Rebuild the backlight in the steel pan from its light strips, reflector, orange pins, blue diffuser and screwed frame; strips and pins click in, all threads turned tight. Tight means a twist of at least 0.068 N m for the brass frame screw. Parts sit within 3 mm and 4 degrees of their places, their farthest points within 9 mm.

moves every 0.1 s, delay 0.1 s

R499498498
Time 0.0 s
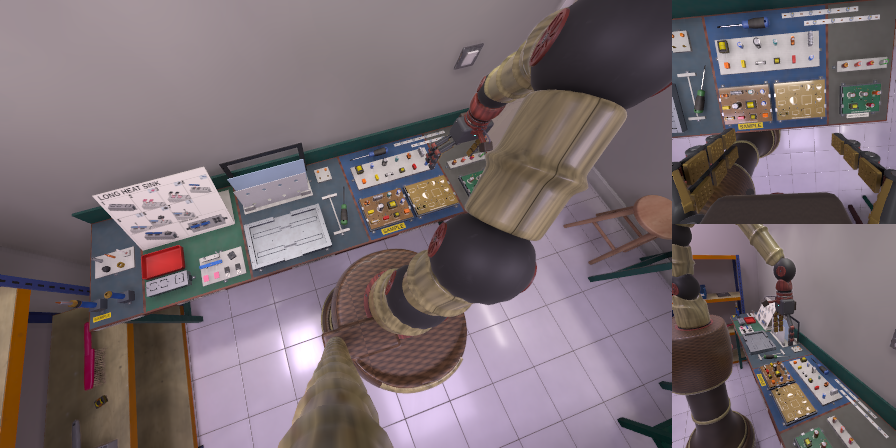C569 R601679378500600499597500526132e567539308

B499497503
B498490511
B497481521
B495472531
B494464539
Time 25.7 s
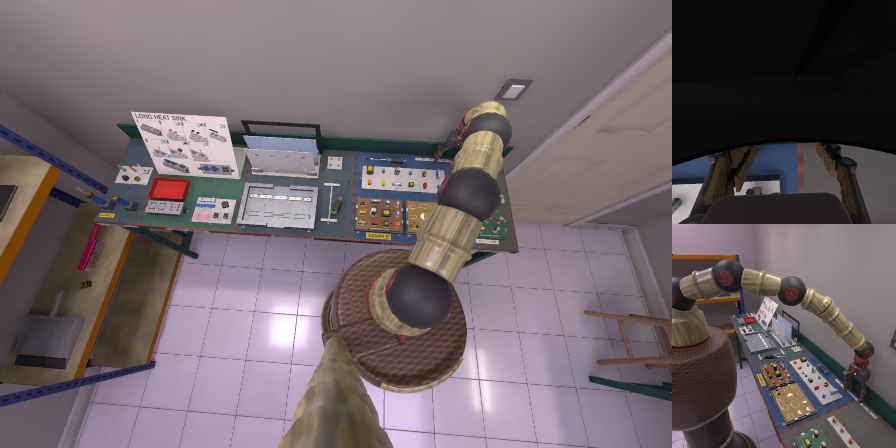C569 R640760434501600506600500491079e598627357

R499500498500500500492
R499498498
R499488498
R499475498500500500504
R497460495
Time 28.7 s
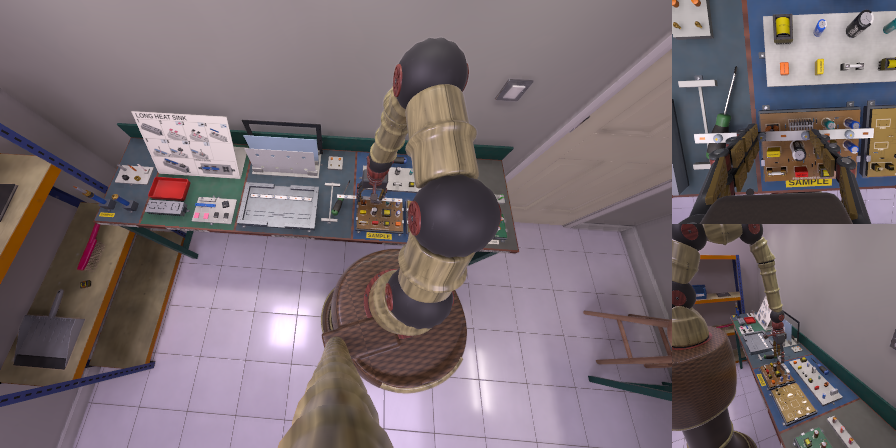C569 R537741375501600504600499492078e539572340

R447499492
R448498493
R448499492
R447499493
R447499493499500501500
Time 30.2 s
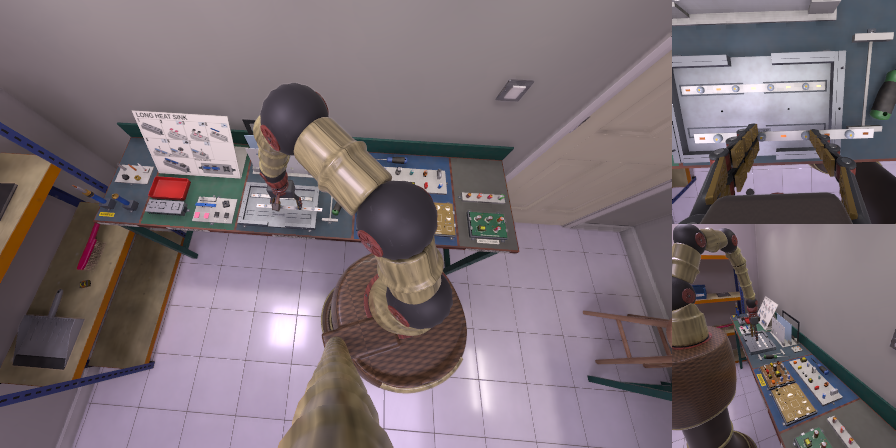C569 R452742365501600501600499493078e488581325

R469515496
R484519498
R495517500
R501510500
hold
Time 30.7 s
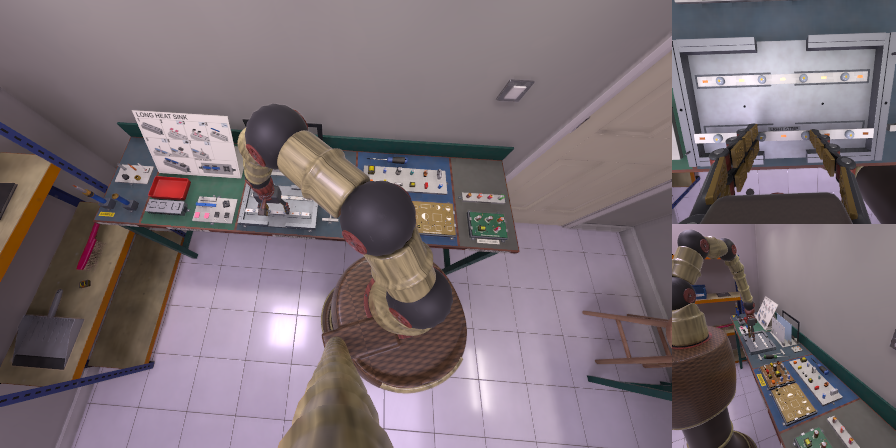C569 R444751364501600500600499493078e482590326

hold
hold
R501503499
R502508500500499500500
R502510500
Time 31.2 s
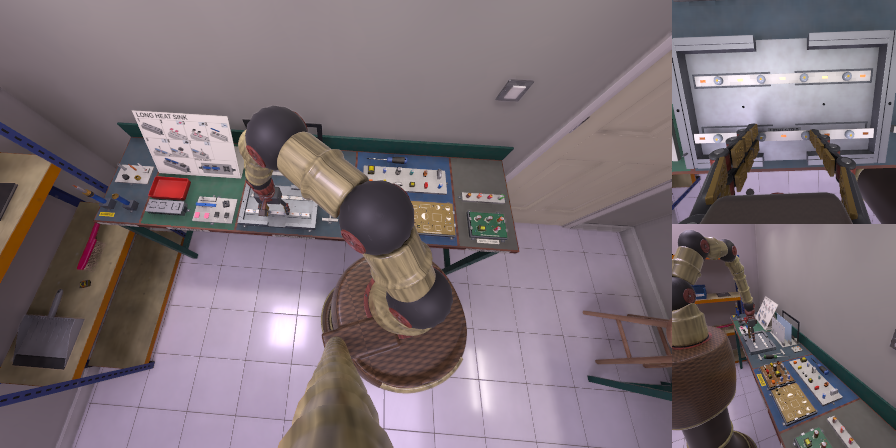C569 R443753365501600501600499493078e481592327

R502509499
R501506499
R501503499
R501501499500501501500
R502500499500502500500
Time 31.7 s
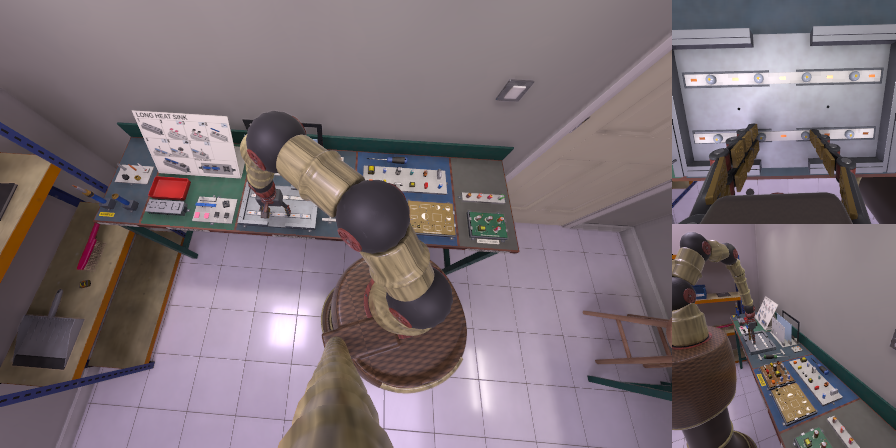C569 R444756364500600501600500493079e480595328

hold
R501501499
R502506498
R503512497
R504518496
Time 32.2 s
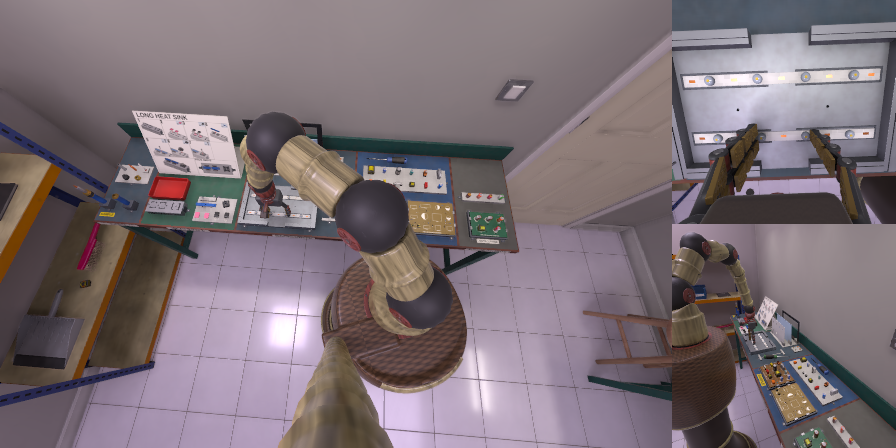C569 R443757365500600501600500492079e479596329

R505522495
R505523495499500500500
hold
hold
R503510497500500500510
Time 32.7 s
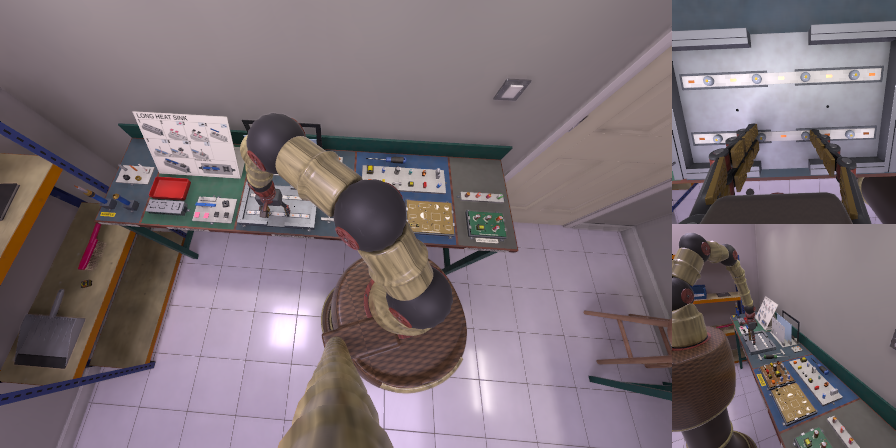C569 R441757367500600501600500492079e477597331

R501499498500500500509
R501497499
R501494499
R501485499
R502474499500498500460
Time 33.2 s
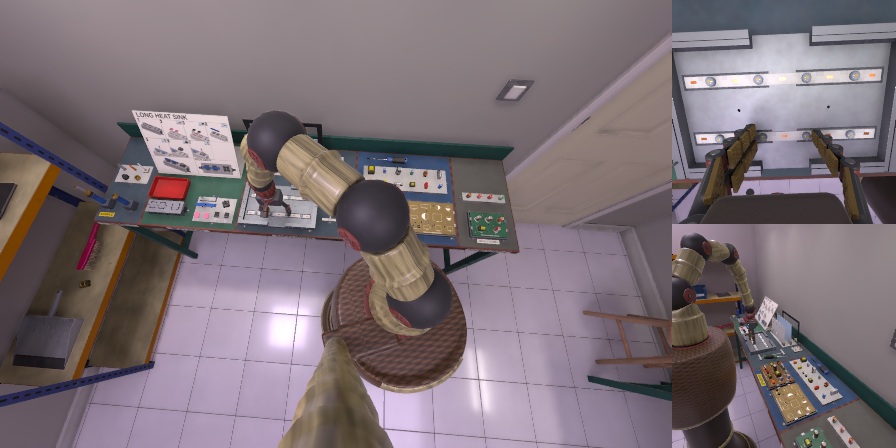C569 R444754364500600500600500492088e481593327

R503466505500492500460
R503465513500484500460
R502470520500478500460
R503476523500474500460
R503480523500473499465
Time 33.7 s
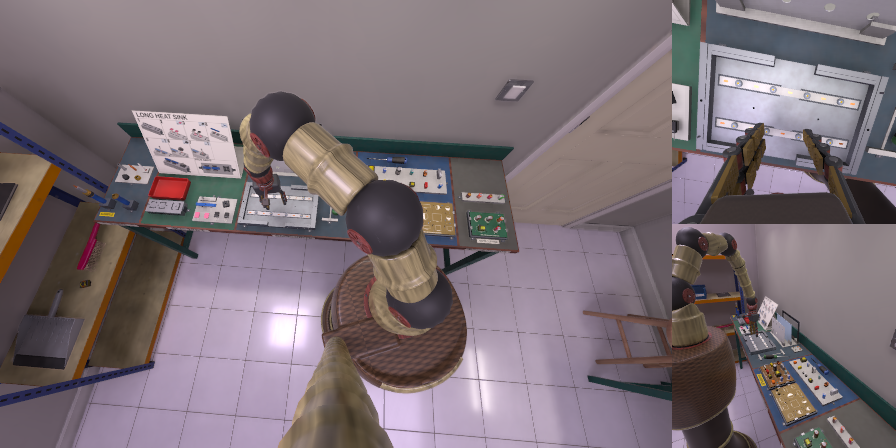C569 R444739373500600500597500524050e486583328

R502479524500473500500
R503479523500473500500
R504479523501472500500
R503479523501472500500
R503479523500473500500
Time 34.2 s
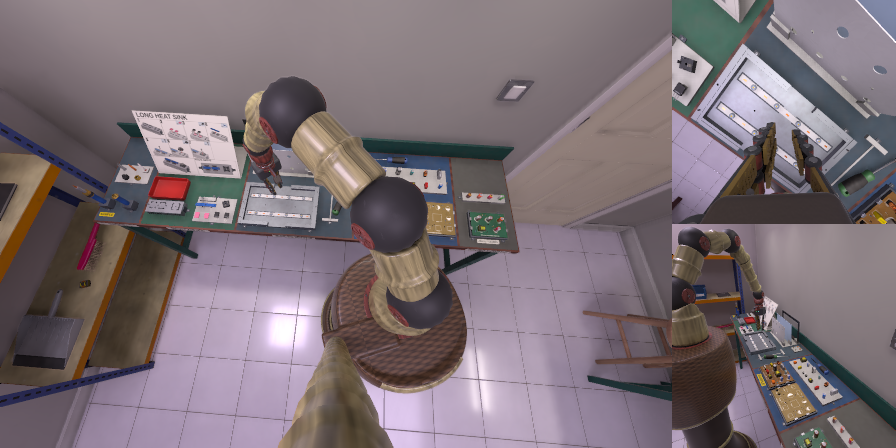C569 R445728385499600501572500569024e490580331

R503479523500473500500
R503479523501472500500
R503479524501472500500
R503479525500473500500
R503478530500476500500
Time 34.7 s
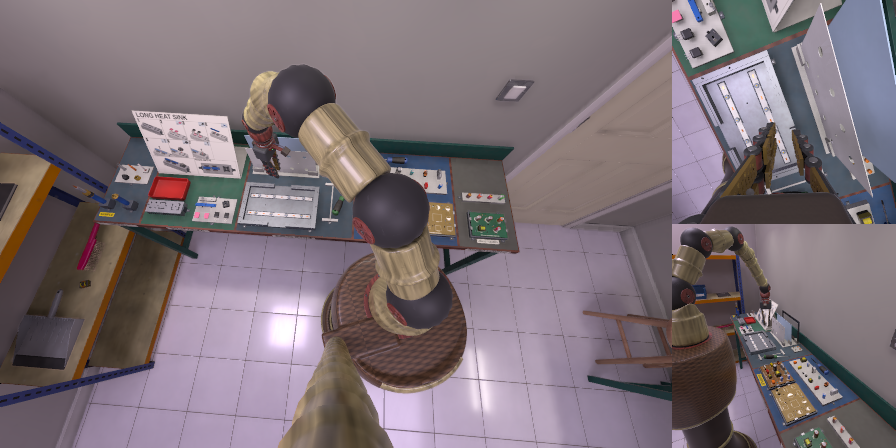C569 R446718399499600500529500596024e494578335

R503477536501479500500
R505481540501487499500
R505485540500495500500
R503495531
R503503520501500500500
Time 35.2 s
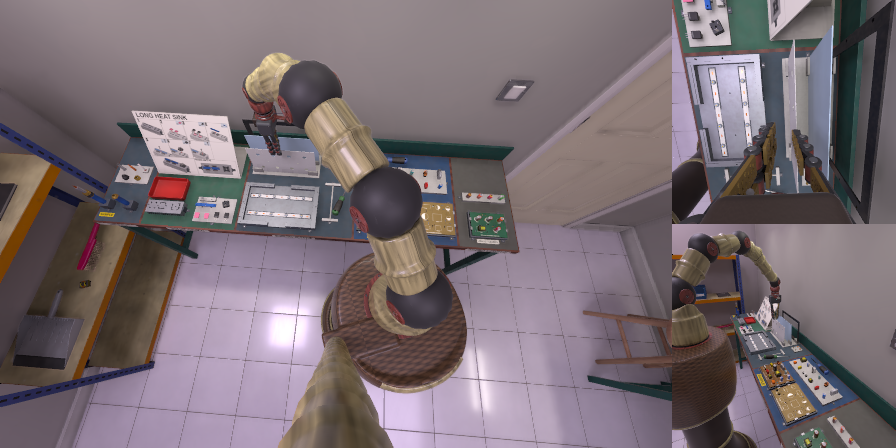C569 R448710418499600499508501600024e496584343

R502504508
hold
R501498498
hold
R502499500
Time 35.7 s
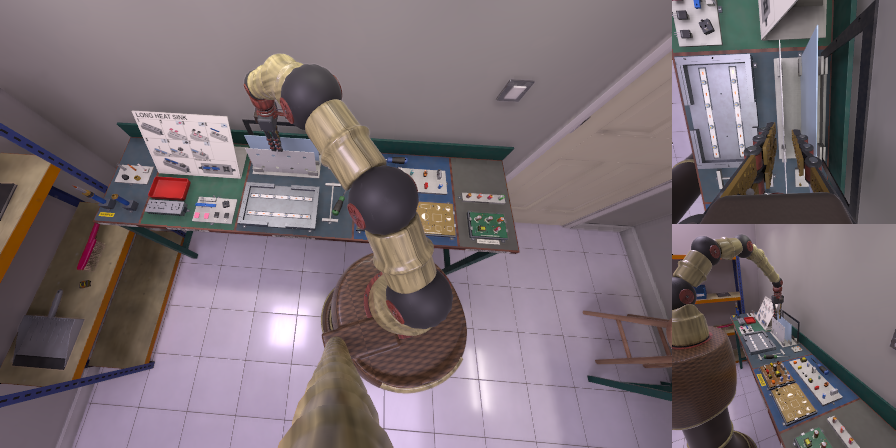C569 R448712421500600500508500600024e496586344

hold
hold
R502498499
hold
R502498499
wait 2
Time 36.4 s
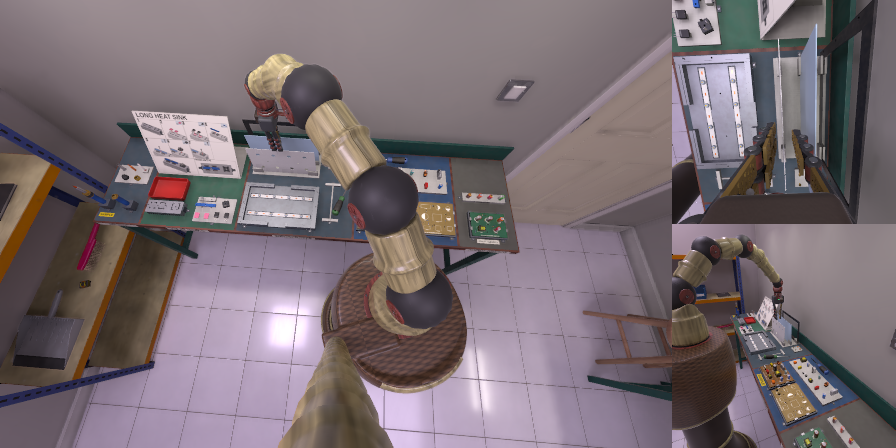C569 R448712421500600500509500600024e496586344

R501505499500500500492
R501512498
R501516498
R500514499
R501512499
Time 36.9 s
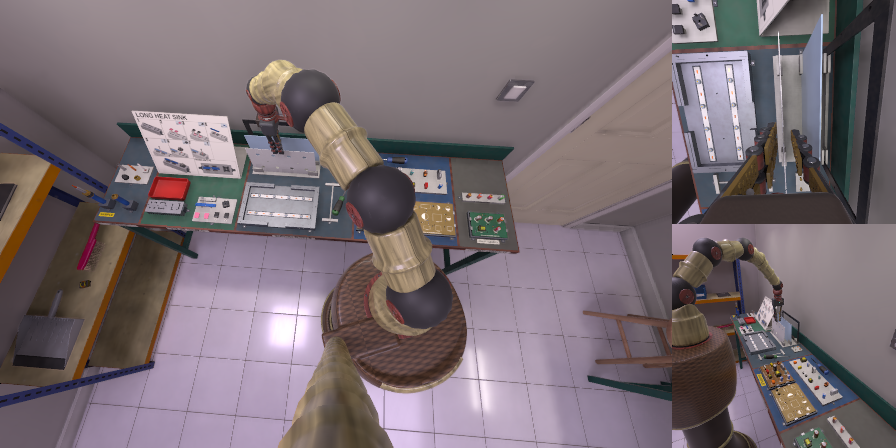C569 R448718421500600500509500600016e495590345

R502509498500500500484
R501504499
hold
hold
hold
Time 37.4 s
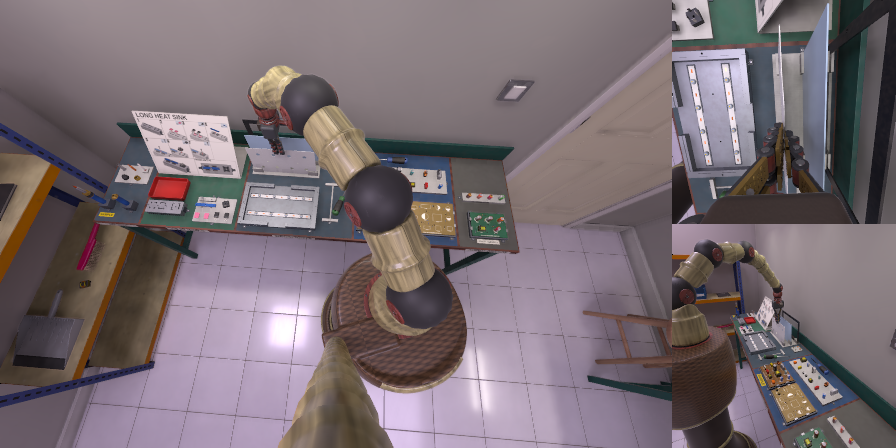C569 R448722421500600500509500600001e494592346

hold
hold
hold
R502496499
R502486498
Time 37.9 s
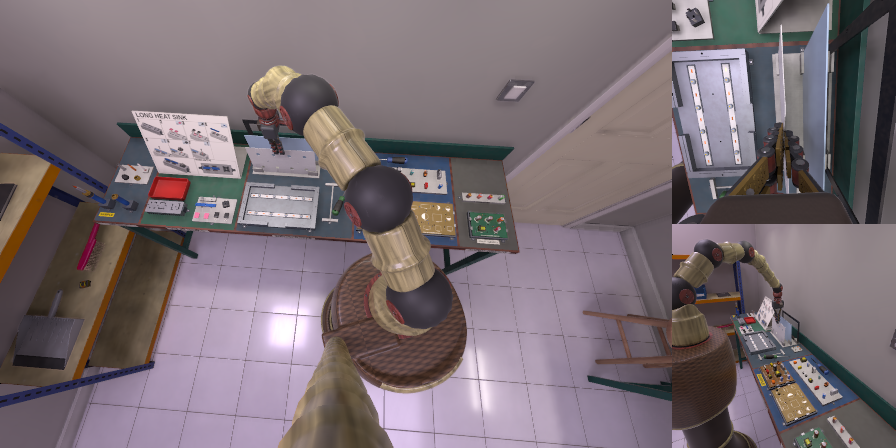C569 R448721421500600500509500600000e495592346

R501475495501500501500
R500471486505500500500
R500475474510500499500
R499485461516500498500
R499494453520500498500
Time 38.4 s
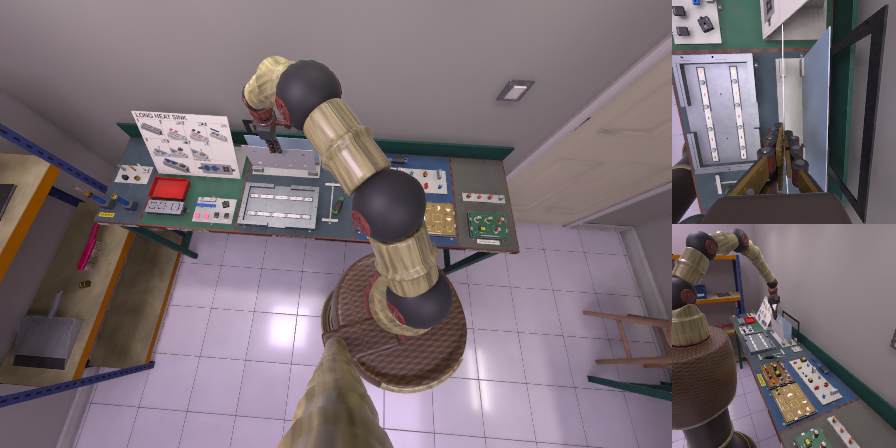C569 R447710411501599515509485599000e495575333

R499501452521500498500
R498502457520500498500
R499505461518500498500
R499509463519500498500
R499512463520500499500
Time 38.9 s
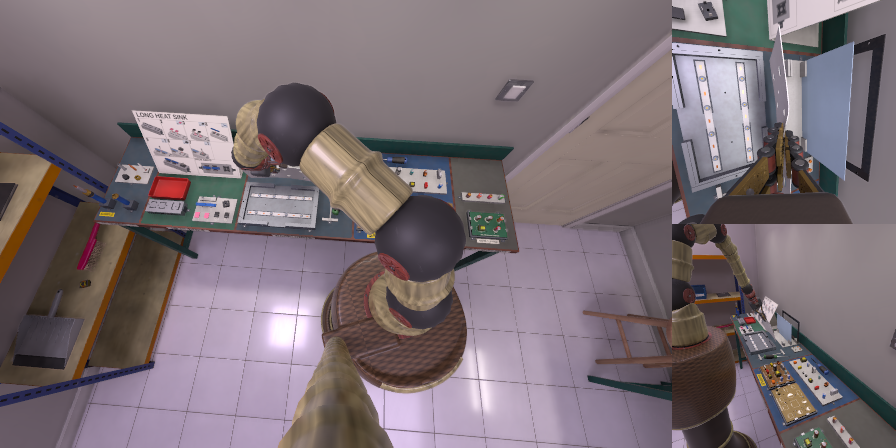C569 R446713389504587550507450586000e493572310

R499515462522501499500
R499519460524501499500
R498525461526500499500
R498530466527499499500
R499532472525500499500
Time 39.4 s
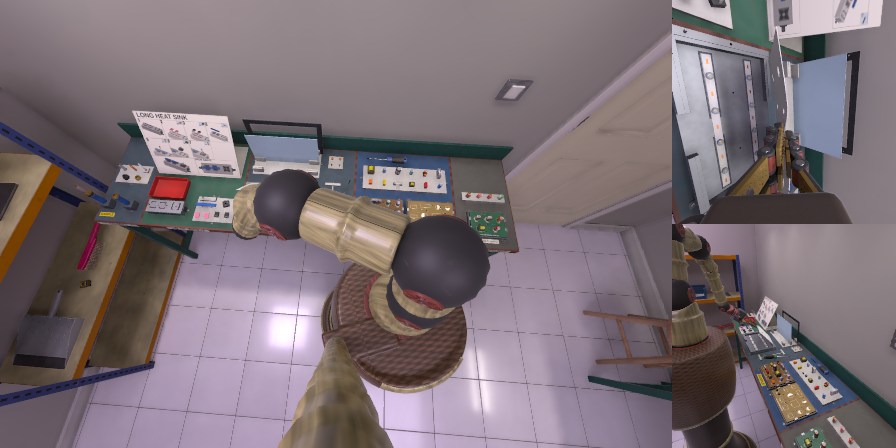C569 R443725370507556583505417556000e486595291

R501530477522500499500
R502526480519500499500
R503521483515499499500
R502514488510499499500
R502506494
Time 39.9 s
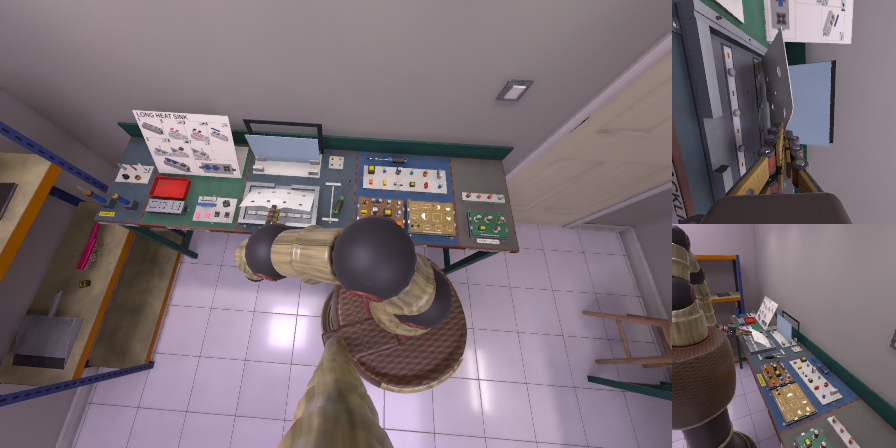C569 R444739360507527596502404527000e476622282

R502500499501500500500
R501498500
hold
hold
hold
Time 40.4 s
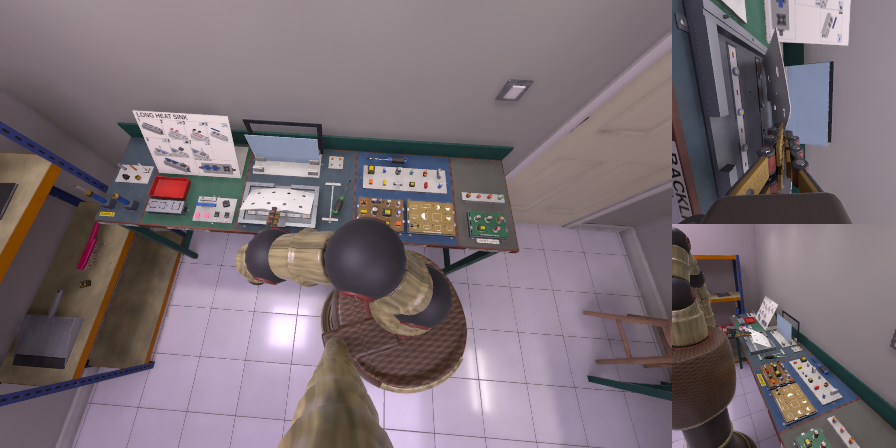C569 R443739359507526596502403526000e475624282

R500498499
hold
hold
R501506497
R500515495
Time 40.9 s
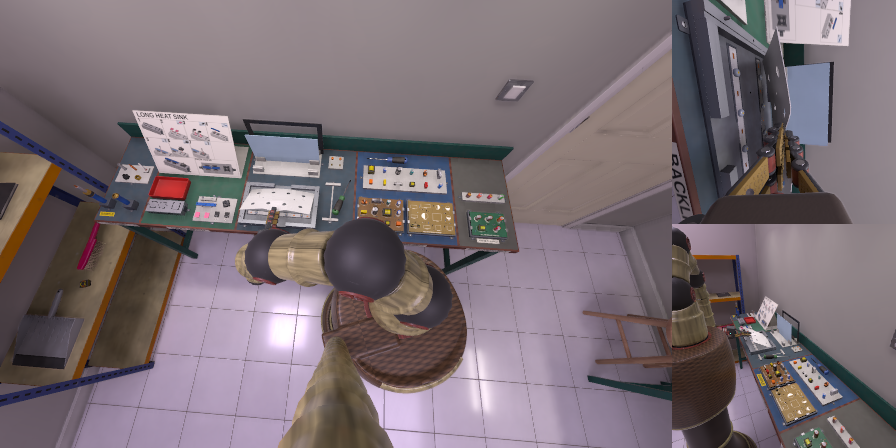C569 R443740359507526596502403526000e475625282

R500522493
R499523493
R500520495500500500500
R501515497
R501511498
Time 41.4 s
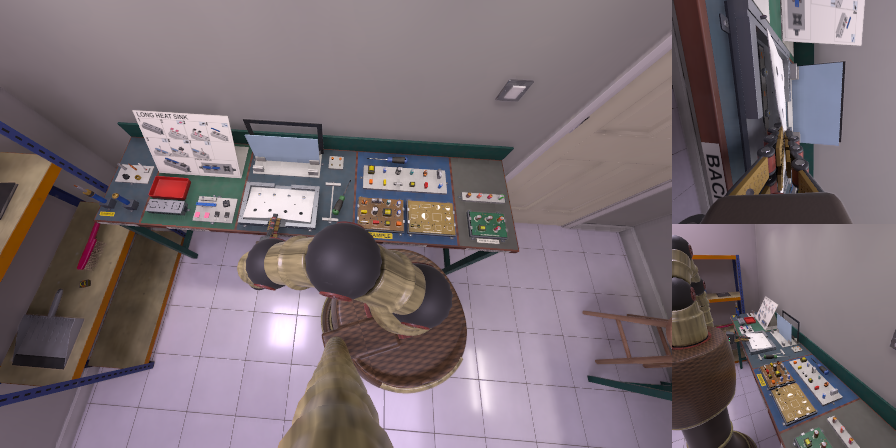C569 R442752357508525596502403525000e473636281

R502510499
R501505500
hold
R501498499
hold
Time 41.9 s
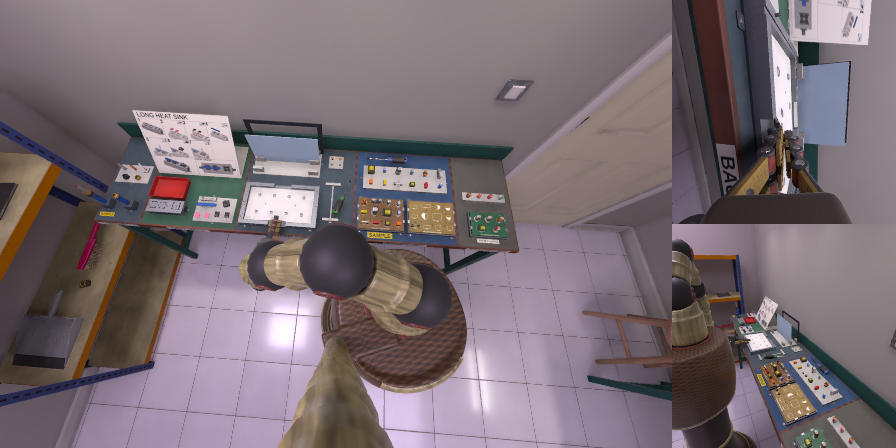C569 R442755356508526596502403526000e472639281

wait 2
R502498499
R503498499500500500510
R502498499500500500503
R501498500499500501500
R501498500493500501500
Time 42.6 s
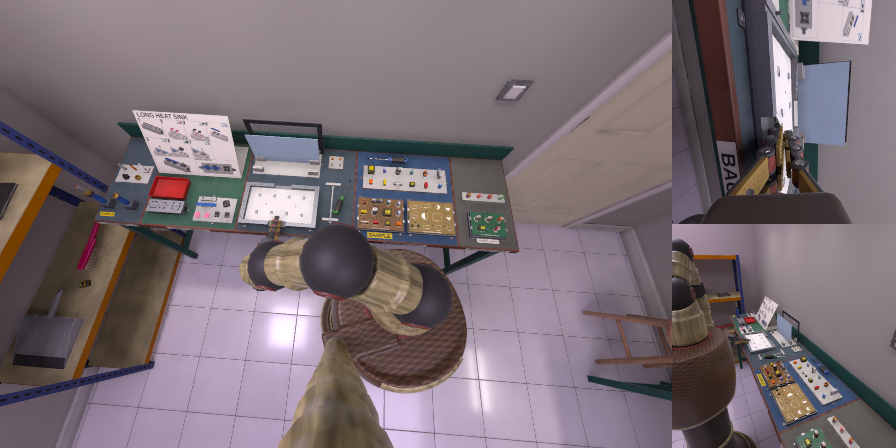C569 R443755356507526596502404526000e472638281

R501498500488500501500
R501497499488500501500
R502497498491500501500
R501497494
R500498489
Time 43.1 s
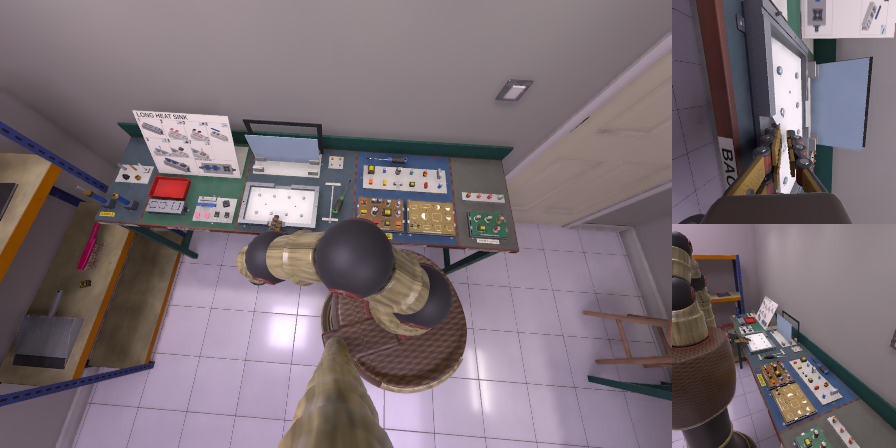C569 R442755355506542590504409542008e474628282

R500499488
R500496490
R502486494499501500500
R503475499497501500514
R505469509491500500500
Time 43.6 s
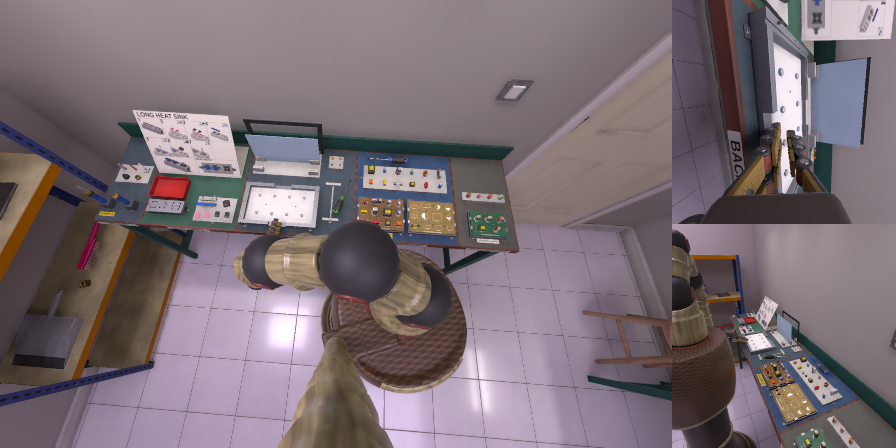C569 R443750352507544590504410544008e475622280

R508468518484500501500
R509469526478501502500
R512472532473501501500
R515476534470500501500
R521482534469500502500
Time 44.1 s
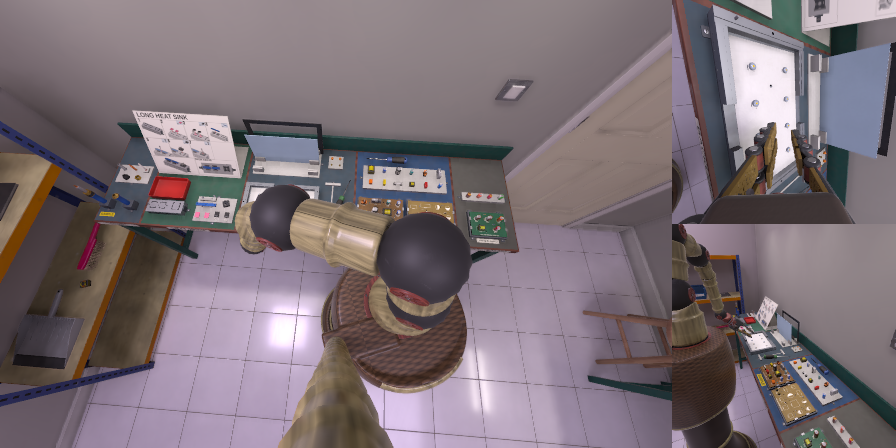C569 R448736365506577563506436577022e488590297

R524488530473501502500
R523494523479501502500
R521498518483500501500
R522499516484500501500
R523499517485500501500
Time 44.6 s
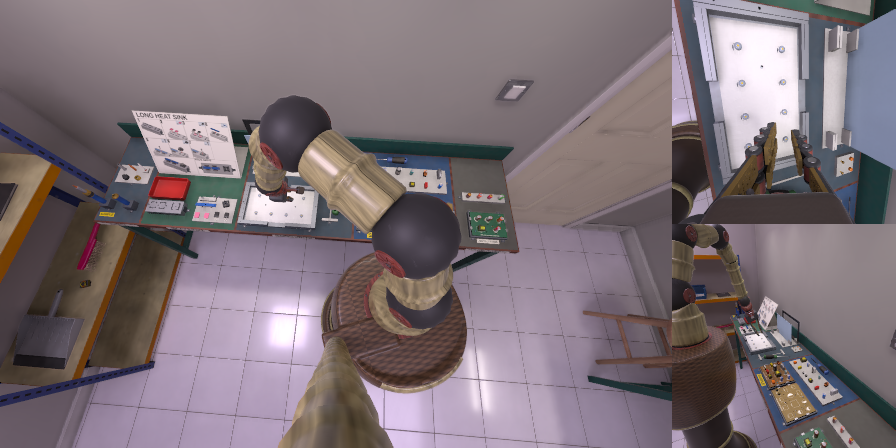C569 R459733377502596528508472596022e492574321

R526500518486500501500
R527501519487499501500
R529500520487498501500
R535500524489497501500
R541500529492496500500
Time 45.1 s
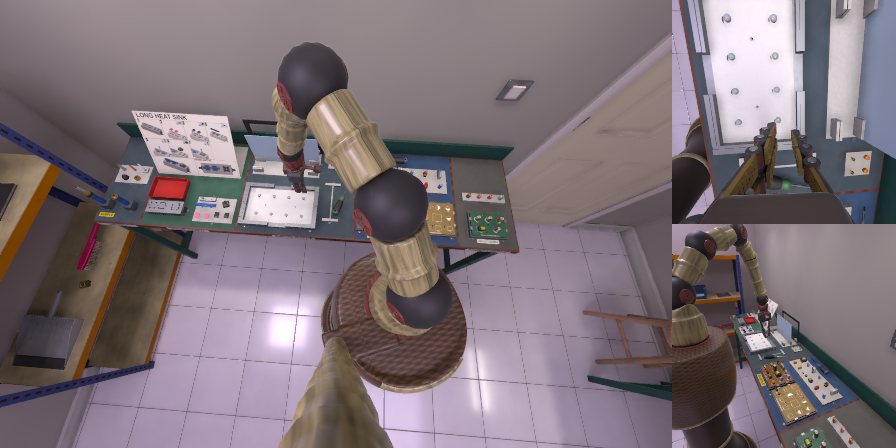C569 R475735388500600504506496600022e501573341

R545501530496494500500
R545501531499493500500
R545501531501493500500
R545501531501494499500
R544502532501494499500
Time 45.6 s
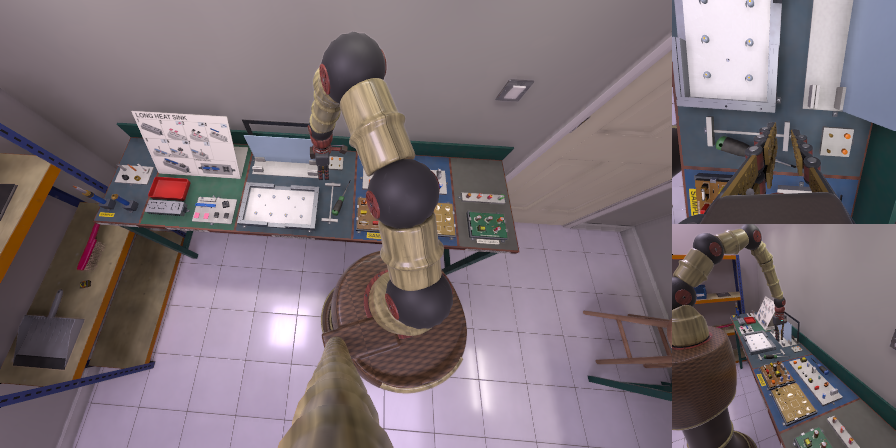C569 R499736404499600500495500600022e517577351

R540504535501494499500
R530508541501495500500
R519511546501497500500
R508512548
R501514543
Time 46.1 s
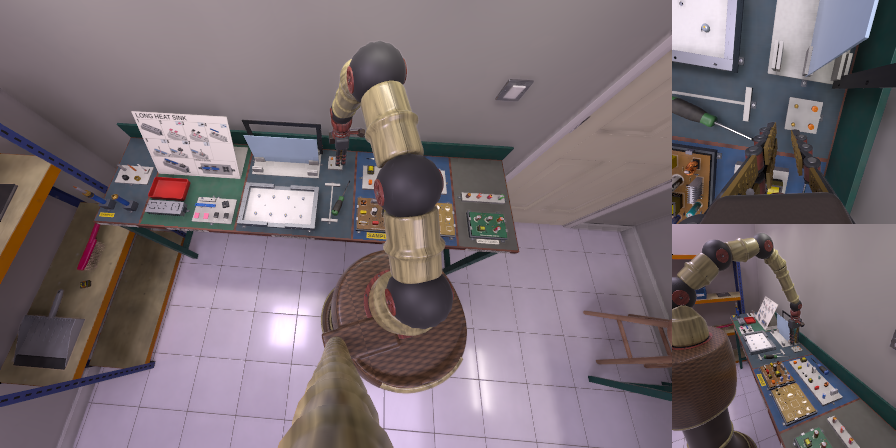C569 R512742427499600499488501599022e526591361

R499514530
R499514515
R500507504
hold
hold
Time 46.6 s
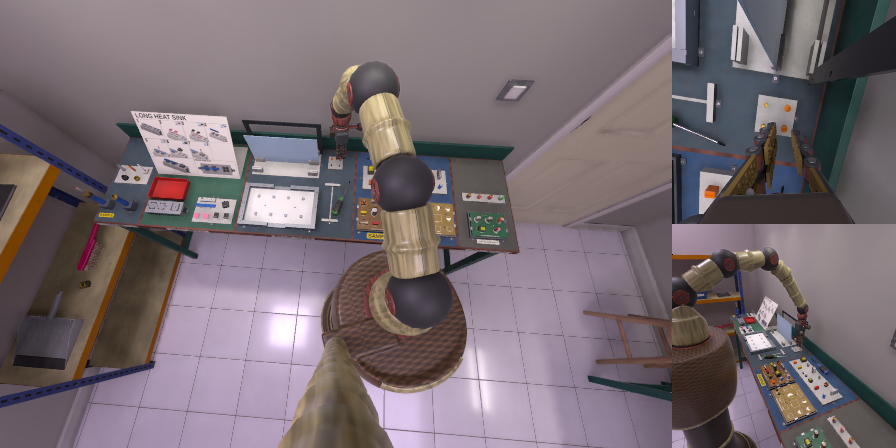C569 R512748435500600500488500599022e526600365

hold
R499508500
R499516500
R500518499
R501513500
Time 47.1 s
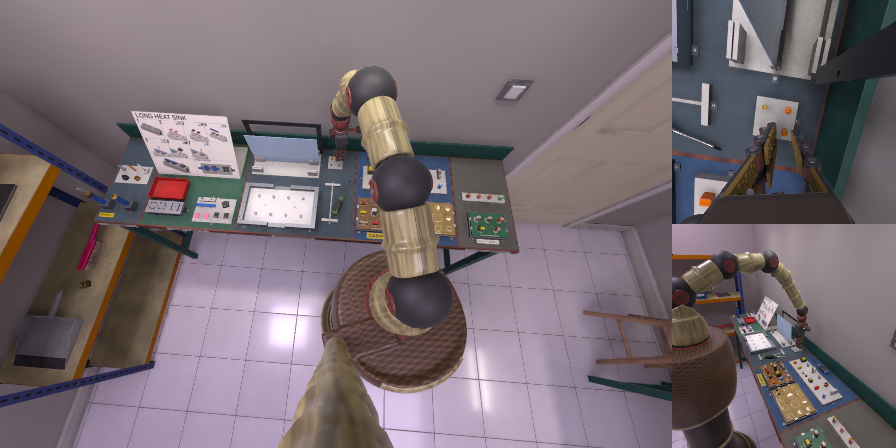C569 R512753436500600500488500599022e526605366

R501510499
R501507498
R501502499
R501501499
hold
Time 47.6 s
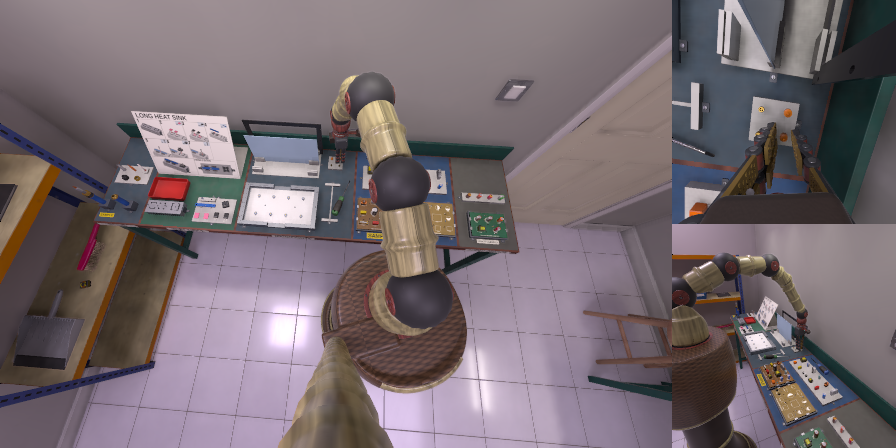C569 R512757436500600500488500599022e525608367

hold
R501500499
hold
R501499499500500500478
hold
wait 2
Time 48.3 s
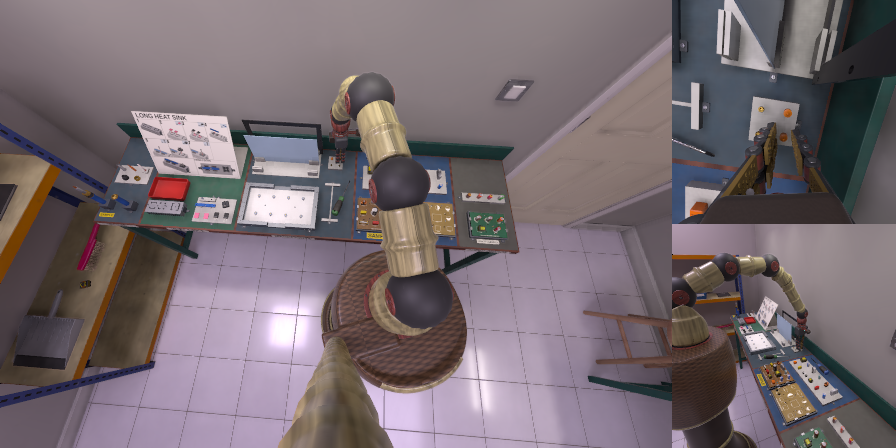C569 R512757436500600500488500599021e525608367

hold
hold
hold
hold
hold
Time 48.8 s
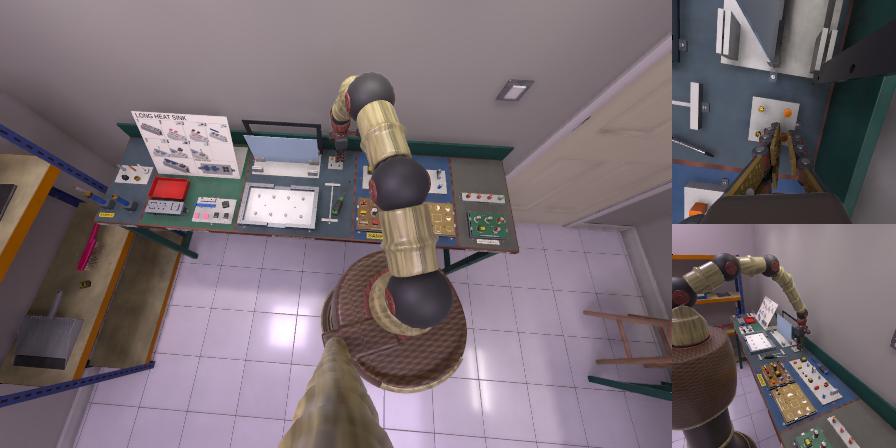C569 R512757436500600500488500599010e525608367

hold
R500492499
R500481498
R501474488
R501475471
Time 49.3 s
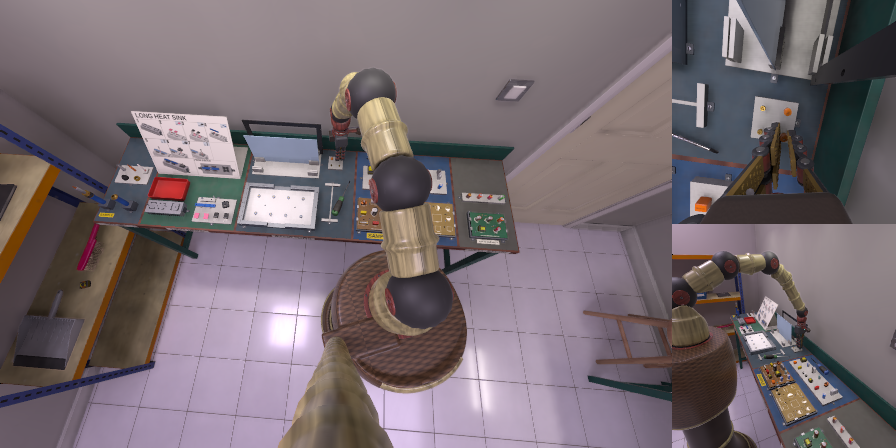C569 R512751434500600500488500599010e526601364

R499480457
R498483450
R493486449
R485488451
R475491455
